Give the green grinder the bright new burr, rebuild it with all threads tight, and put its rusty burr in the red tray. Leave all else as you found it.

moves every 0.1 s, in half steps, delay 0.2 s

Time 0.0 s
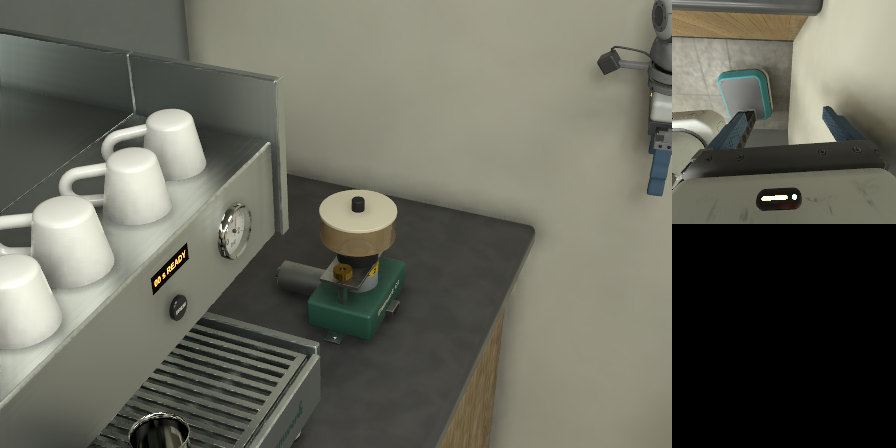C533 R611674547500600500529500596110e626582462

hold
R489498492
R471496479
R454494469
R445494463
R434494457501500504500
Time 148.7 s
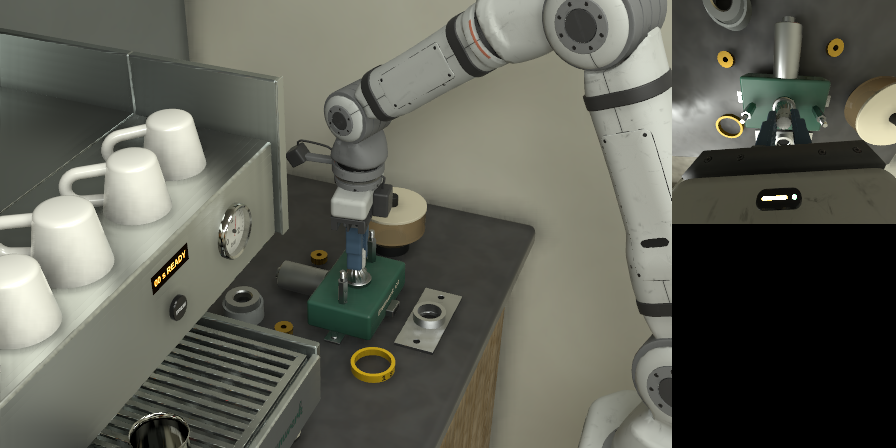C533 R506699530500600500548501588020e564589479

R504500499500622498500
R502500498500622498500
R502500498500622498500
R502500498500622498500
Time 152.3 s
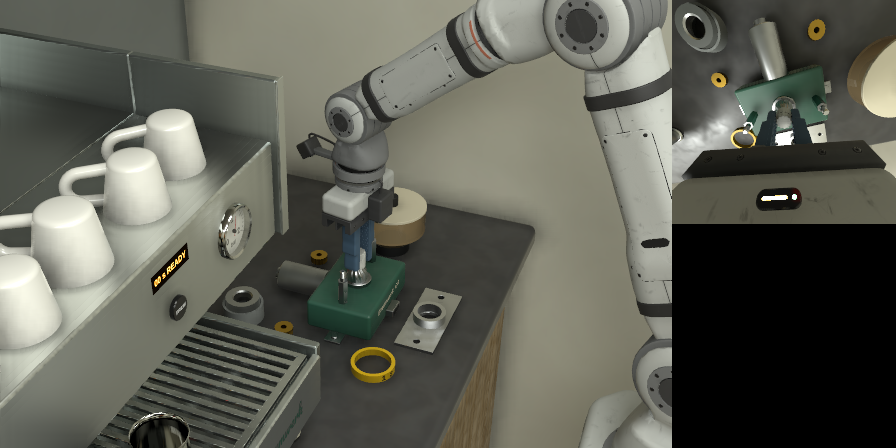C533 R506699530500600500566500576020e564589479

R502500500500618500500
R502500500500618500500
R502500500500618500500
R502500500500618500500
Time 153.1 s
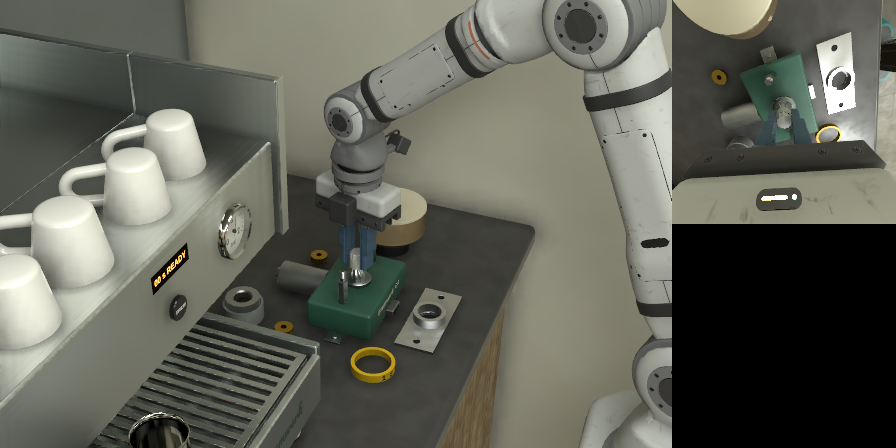C533 R506699530500600500564500423020e564589479

R504500501500618500500
R504500499500620498500
R502500498500612498500
R500500500500572500500
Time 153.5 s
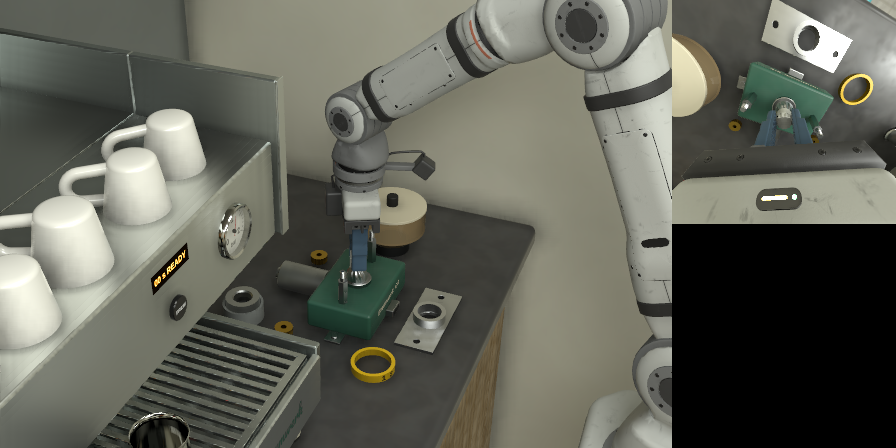C533 R506699530500600500483500401021e564589479

hold
hold
hold
R500500500500502500510
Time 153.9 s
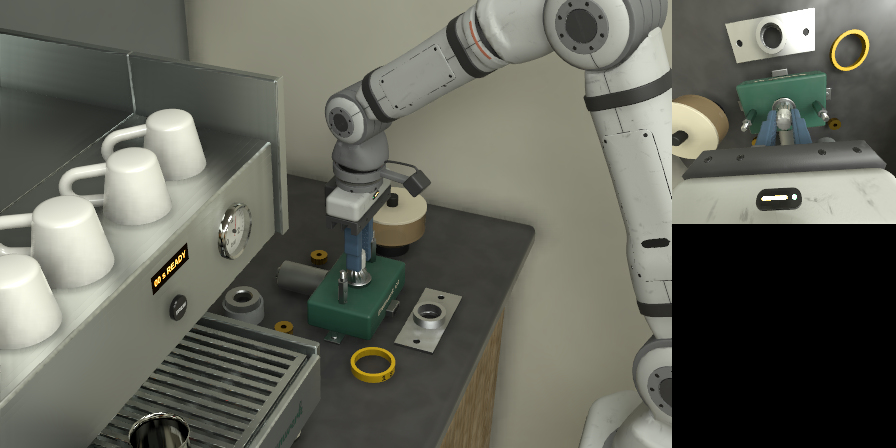C533 R506699530500600500454500411020e564589479

hold
hold
hold
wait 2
R500486500
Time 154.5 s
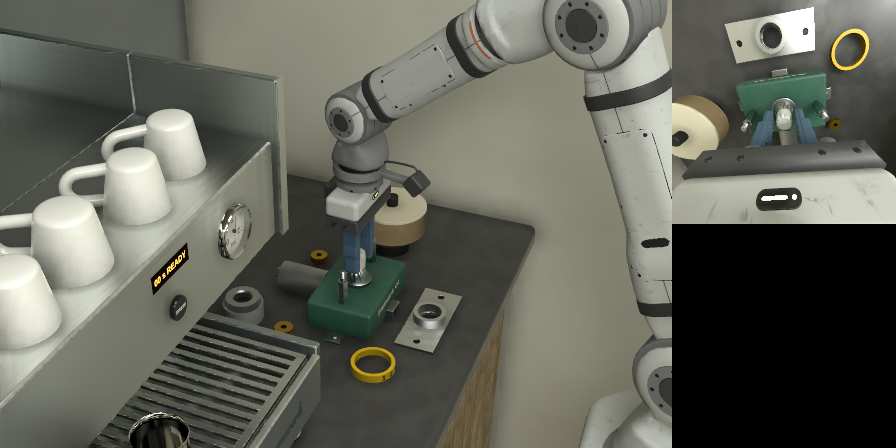C533 R506699530500600500454500411030e564589479

R500462500
R488440498502482500538
R468432495500450500500
R434444492500424500500
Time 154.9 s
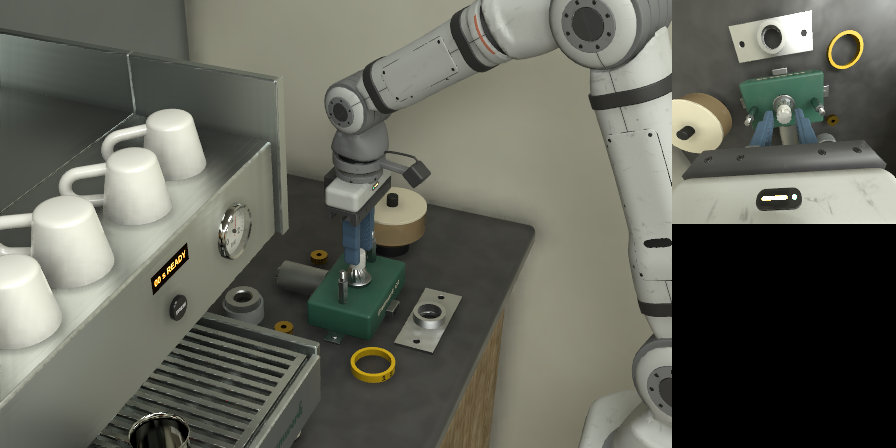C533 R505692530500600500458500409030e567588477

R401470489500410500500
R381498486500404498500
R375520485500400498500
R389546487498400500500
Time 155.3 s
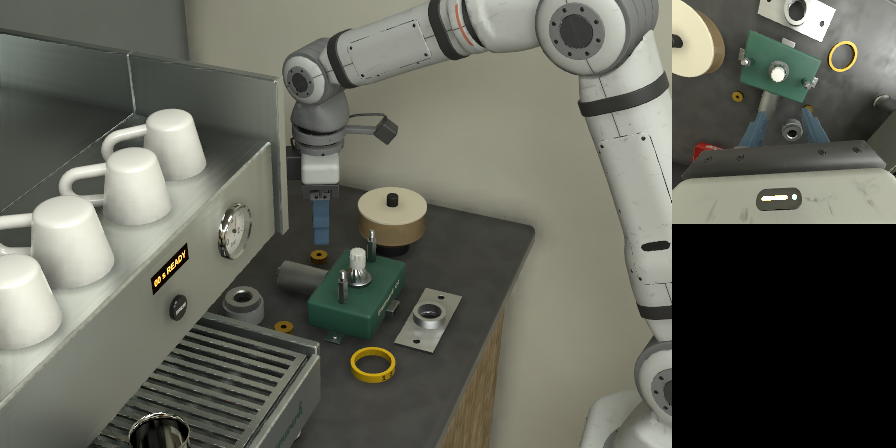C533 R486685527500600500520500402059e557592478

R411574488498402502500
R438582492500412502500
R468570497500424502500
R492546499500446502500
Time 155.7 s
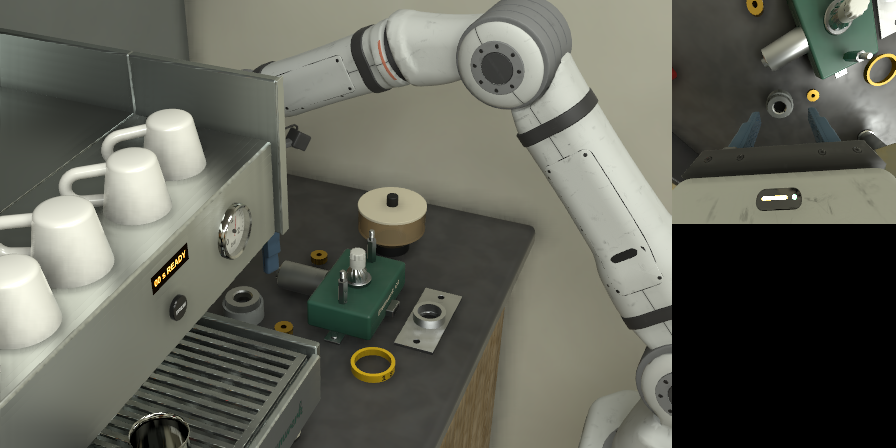C533 R467698525501600500579500439068e541603483

R502520500
R502504500500494500500
hold
hold
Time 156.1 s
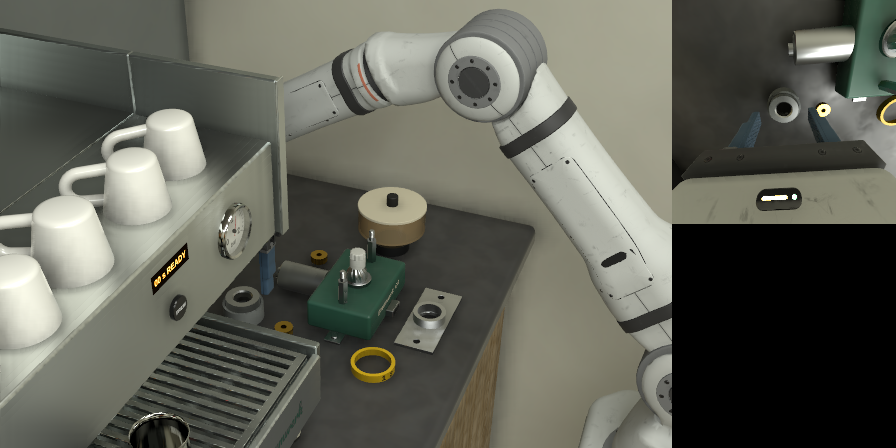C533 R465704525500600500592500460068e538605484

hold
R500528500
R500556500
R500564500
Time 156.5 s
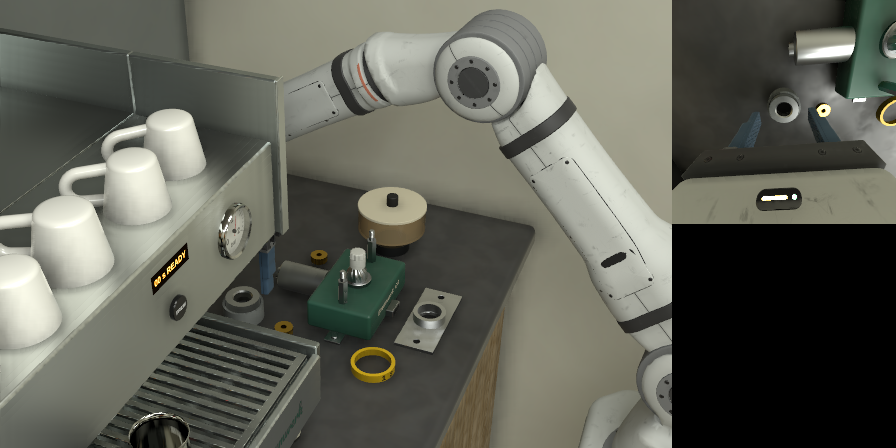C533 R465706525500600500592500460068e537606484

R500548500500500500479
R502528498
R500510500
R500502500
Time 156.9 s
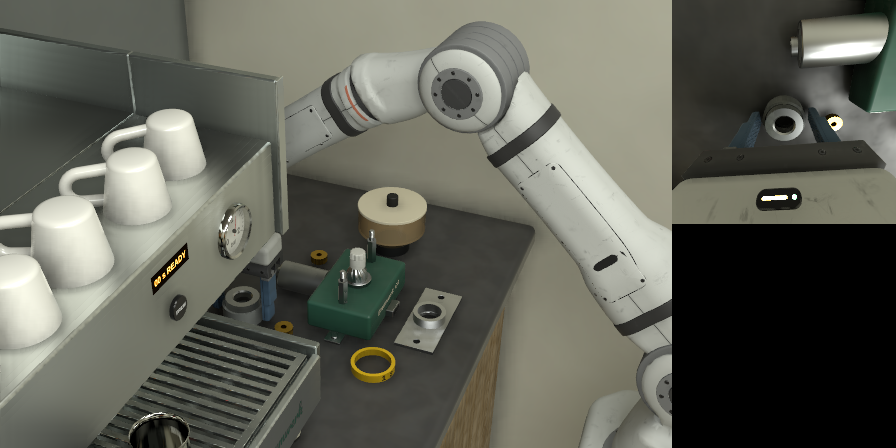C533 R465717525501600500592499460067e534609486

hold
hold
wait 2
R504472501
R514442502
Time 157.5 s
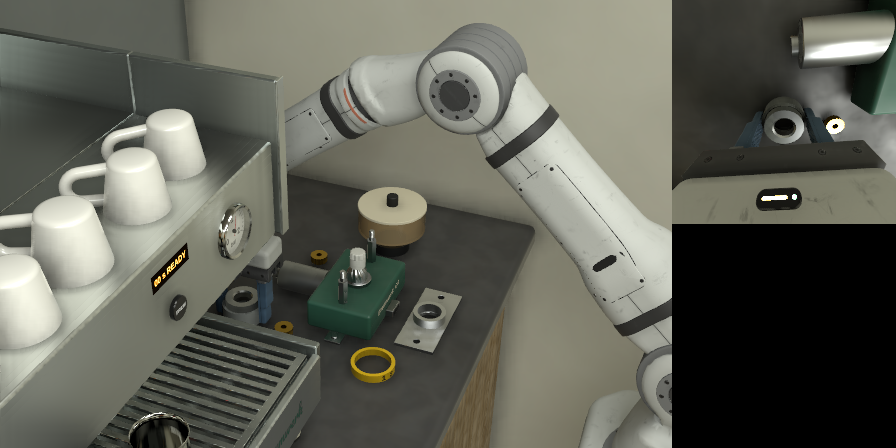C533 R465717525500600500592500460057e534610486

R546416505
R577410510
R603418512
R615432514
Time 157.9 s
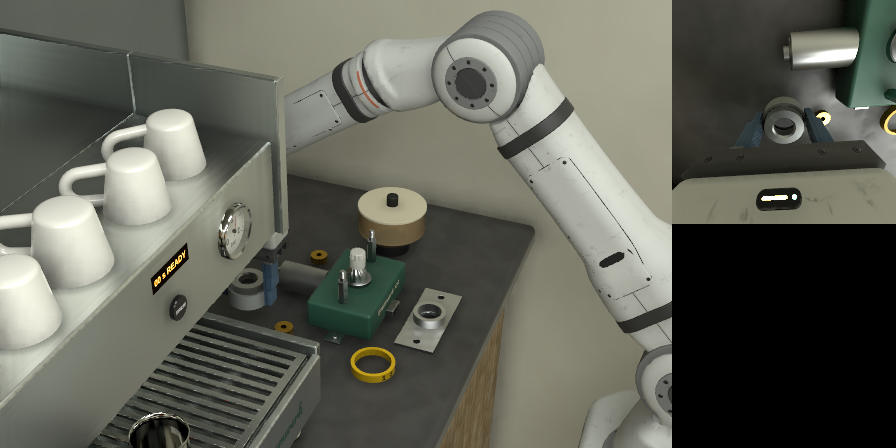C533 R469707525500600500592500460057e540604484

R619448514
R615462514
R587486511
R556508507
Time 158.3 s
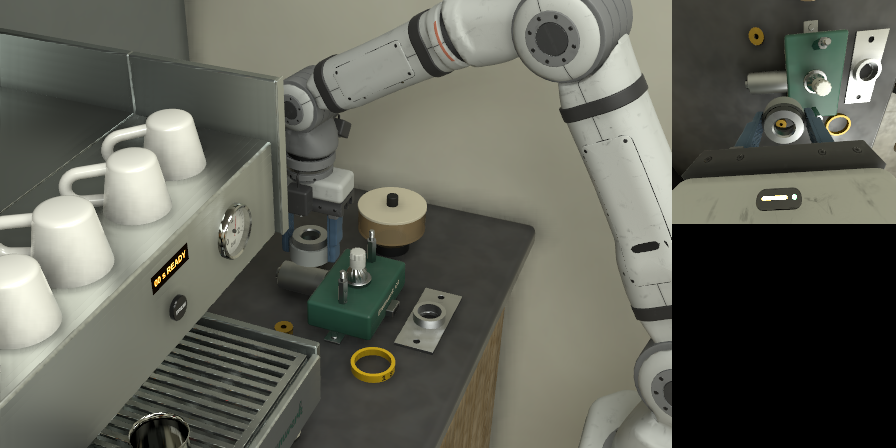C533 R496692529500600500592500460057e563589478

R524514504
hold
hold
hold
